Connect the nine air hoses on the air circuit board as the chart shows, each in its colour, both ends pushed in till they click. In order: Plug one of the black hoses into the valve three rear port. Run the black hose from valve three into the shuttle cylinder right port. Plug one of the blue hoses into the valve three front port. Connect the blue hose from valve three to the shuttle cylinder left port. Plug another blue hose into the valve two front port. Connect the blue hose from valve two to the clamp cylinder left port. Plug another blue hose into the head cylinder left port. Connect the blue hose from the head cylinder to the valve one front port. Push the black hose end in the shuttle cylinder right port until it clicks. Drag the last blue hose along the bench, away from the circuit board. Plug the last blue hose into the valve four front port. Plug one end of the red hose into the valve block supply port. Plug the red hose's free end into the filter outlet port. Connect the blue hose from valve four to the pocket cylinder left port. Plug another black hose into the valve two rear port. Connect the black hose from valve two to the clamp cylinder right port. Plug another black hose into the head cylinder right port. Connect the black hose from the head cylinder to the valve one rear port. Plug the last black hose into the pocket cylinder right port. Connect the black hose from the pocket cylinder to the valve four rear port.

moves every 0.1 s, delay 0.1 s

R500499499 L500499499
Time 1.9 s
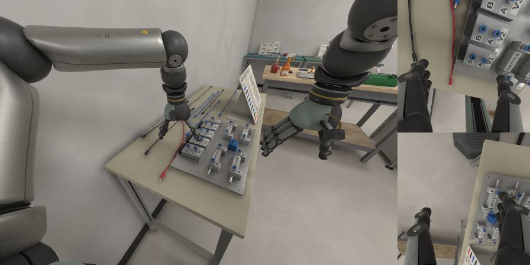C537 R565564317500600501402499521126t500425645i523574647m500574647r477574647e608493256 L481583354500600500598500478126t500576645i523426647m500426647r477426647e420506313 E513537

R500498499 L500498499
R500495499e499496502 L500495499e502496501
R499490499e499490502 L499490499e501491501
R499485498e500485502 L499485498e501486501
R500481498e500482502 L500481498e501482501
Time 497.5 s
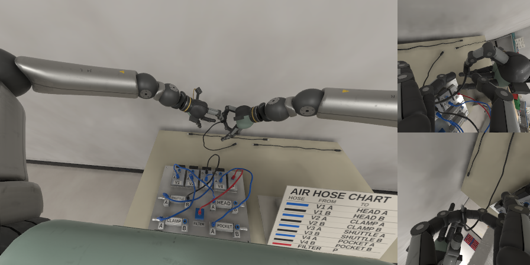C549 R528606360440566544521566428005t500487628i523578645m500510630r477578645e626531281 L520601355578561514560433456030t500524645i523400631m500477647r477399630e399529311 E506549

hold
hold
hold
hold
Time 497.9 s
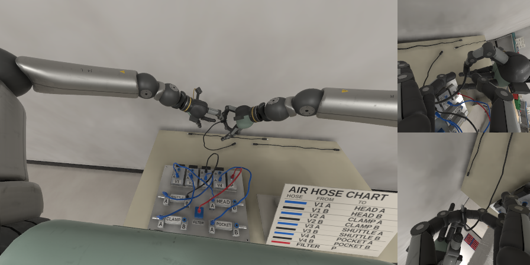C549 R528606361440566544521567428005t500487628i523578645m500510630r477578645e626531282 L520601356578562514561434456030t500524645i523400631m500477647r477399630e399529312 E506549

hold
Rt500513493m500477482
hold
hold
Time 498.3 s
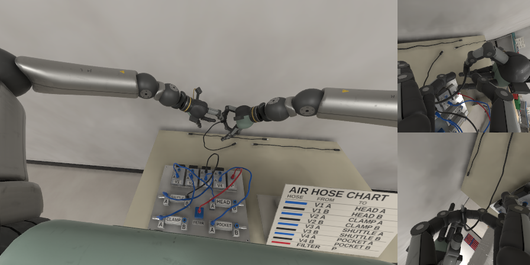C549 R528606361440566544521567428005t500487628i523578645m500510630r477578645e626531282 L520601356578561514561434456030t500524645i523400631m500477647r477399630e399529313 E506549

hold
hold
hold
hold
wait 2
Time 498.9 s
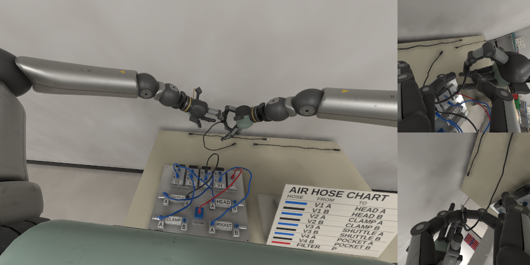C549 R528606361440566544521567428005t500487628i523578645m500510630r477578645e626531282 L520601356578561514561434456030t500524645i523400631m500477647r477399630e399529312 E506549

hold
L504501499
L508503499
L511505500
L513506501
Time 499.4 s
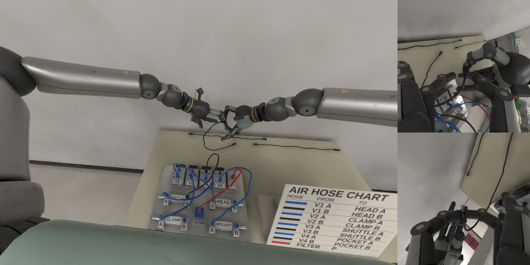C549 R528606361440566544521567428005t500487628i523578645m500510630r477578645e626531282 L522602356578561514560434456030t500524645i523400631m500477647r477399630e401529313 E506549

L510506500
L506504500
L502501499
L500500498
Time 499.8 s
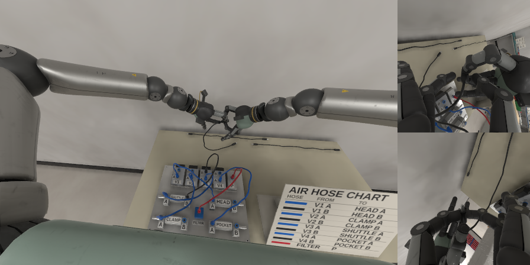C549 R528606361440566544521567428005t500487628i523578645m500510630r477578645e626531282 L526604356578561514560434456030t500524645i523400631m500477647r477399630e404531316 E506549

Lt500498500i500498498m500503500
Lt500495500m500506500
hold
Lt500495500m500506500
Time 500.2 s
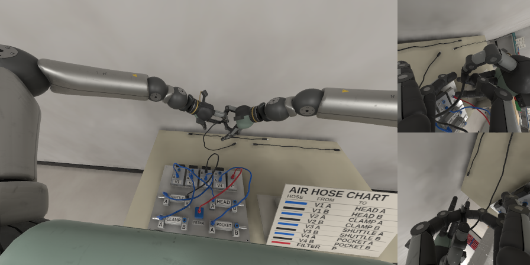C549 R528606361440566544521567428005t500487628i523578645m500510630r477578645e626531282 L526604356578561514560433456024t500522645i523400632m500480647r477399630e405531316 E506549

Lt500495500m500506500
Lt500495500m500506500
Lt500495500m500506500
Lt500495500m500506500
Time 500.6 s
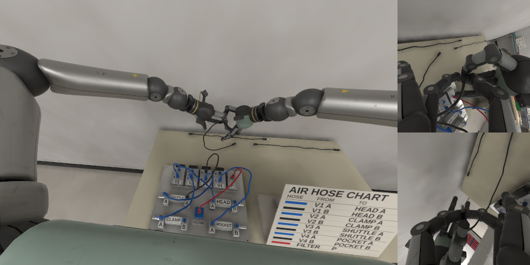C549 R528606361440566544521567428005t500487628i523578645m500510630r477578645e626531282 L526604356578561514560433456012t500517645i523400632m500487647r477399630e405531316 E506549

Lt500495500m500502499
Lt500494498i500498498m500510496r500500499
Lt500489494i500501501m500519490r500503502
Lt500484491i500504503m500527485r500506505
Lt500484492i500506505m500526486r500506505
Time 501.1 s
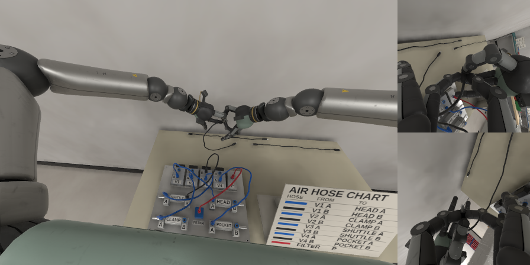C549 R528606361440566544521567428005t500487628i523578645m500509630r477578645e626531282 L526604356578561514560433456007t500514645i523402633m500489647r477403634e405531316 E506549

Li500507505r500505504
Li500507505r500504503
hold
Li500506503
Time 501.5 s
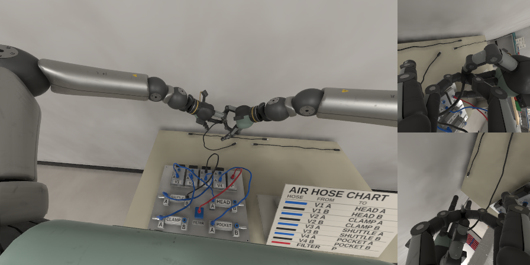C549 R528606361440566544521567428005t500487628i523578645m500509630r477578645e626531282 L526604356578561514561433456007t500514644i523409639m500489646r477409639e405531316 E506549

Rt500510495m500482487
Rt500503498m500493496 Li500505503r500501501
Rt500499500m500499500 Li500506503
Rm500501500 Li500507503
Rt500499500 Li500504502
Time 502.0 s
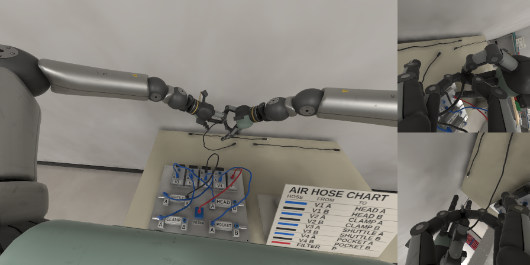C549 R528606361440566544521567428007t500486628i523578645m500510630r477578645e626531282 L526604356578562514561434456007t500514644i523416642m500489646r477411640e405531316 E506549

Rm500501500 Li500504502
Rt500497500m500503500
Rt500493501i500508496m500508500r500508496
Rt500488501i500514492m500512500r500514492
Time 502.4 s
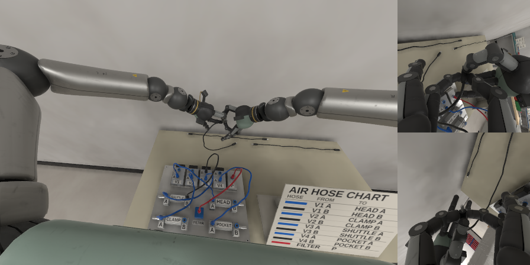C549 R528606361440566544521567428011t500484628i523578645m500513630r477578645e626531282 L526604356578561514560433456006t500514644i523422645m500489646r477411640e405531316 E506549

Rt500488501i500517489m500510500r500516491
Rt500494500i500516489m500506500r500515490
Rt500499500i500511492m500502500r500512491
Rt500502500i500509494r500506495
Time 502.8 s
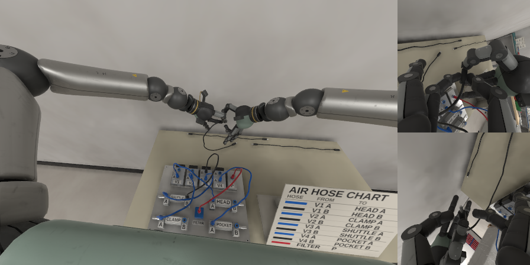C549 R528606361440566544521567428032t500473629i523596634m500523630r477596635e626531282 L526604356578561514560433456006t500514644i523422645m500489646r477411640e405531316 E506549

hold
Rr500504496
Ri500501499
Rr500504496
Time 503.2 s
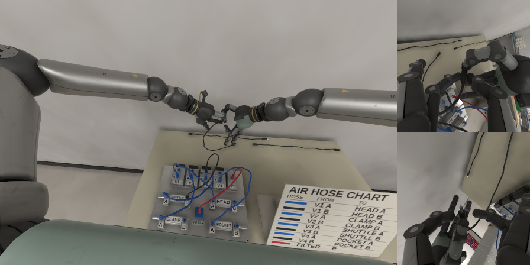C549 R528606361440566544521567428030t500475629i523602630m500523630r477599632e626531282 L526604356578561514560433456006t500513644i523422645m500489646r477411640e405531316 E506549

R500500499r500502498
R501500500
R505501502
R510502504r500505496
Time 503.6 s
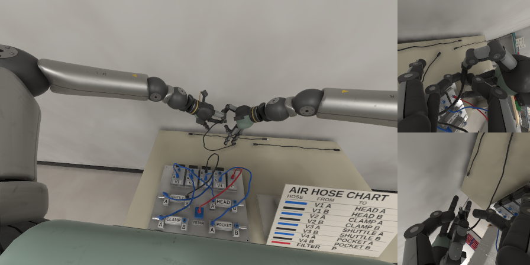C549 R528607361440566544521567428030t500475629i523602629m500523630r477597634e626531282 L526604356578561514560433456006t500513644i523422645m500489646r477411640e405531316 E506549

R517501508500499500500
R522496509500498500500
R523483504501496500500 L499499499501500502500
R520468497501494500500r500502498 L498499498502501505500t500487495m500522490
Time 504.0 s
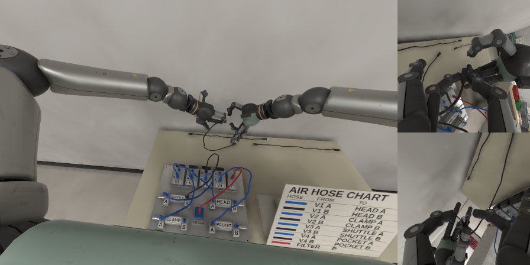C549 R536606365439566543522567429030t500475629i523602629m500523630r477601631e628532280 L526604356577562514561434456006t500513644i523422645m500489646r477411640e404531316 E506549

R516453490501492500500e506481481 L496499495504503510500t500492497i500501500m500515494r500501500
R512443486501491500500e505479480 L495499494507504515500t500494498m500512495
R511440484501491501500r500502498e505483480 L493499493509505520500r500501501
R510443484500491502500r500503497 L492500492510506524500r500505502
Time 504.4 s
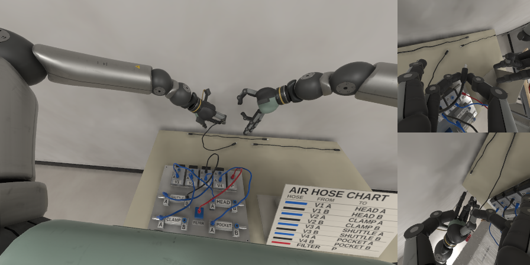C549 R543585361434565537530568433030t500475629i523602629m500523630r477600631e632526270 L524605355567573516569449449007t500514644i523423646m500489647r477412641e409524316 E506549

R510444486500491503500 L492501492511506526500t500492497i500499500m500514494r500505503
R509451487500492503500 L492502492510505526500t500491496m500516492r500503501
R506463490500494503500 L490503492506503525500t500489495m500519491r500504502e550469492
R503476493500496502500 L487504491500499523500t500487495m500521490r500503501
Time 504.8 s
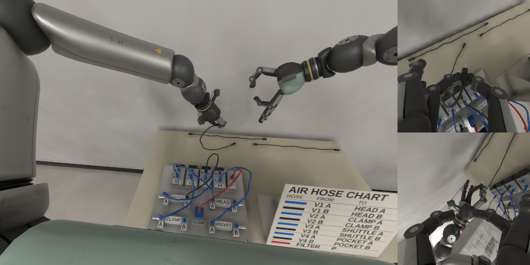C549 R547563355427562529535570437030t500475629i523602629m500523630r477601631e634522263 L520606352537590523576485437007t500514644i523422645m500489647r477417643e425509315 E506549

R501488497 L485507491493494519500t500489496m500519492r500504502
R498495499 L483511490487490516500t500491497m500516493r500504501
L481513491483487513500t500490496m500519491r500503501
L480514491480485512500t500494498i500501500m500512495r500503501
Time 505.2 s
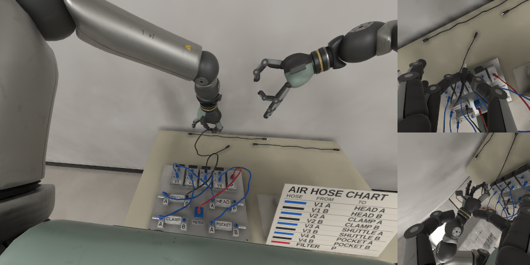C549 R548559354426561527535570438030t500475629i523602629m500523630r477601631e634520262 L513611349509599513584499446007t500514644i523422645m500489647r477421645e441503313 E506549

L480516490479484511500
L480517490479485509500t500492497m500514494
L478521489479486508500t500493497i500499500m500513494r500499500
L476525488480488507500
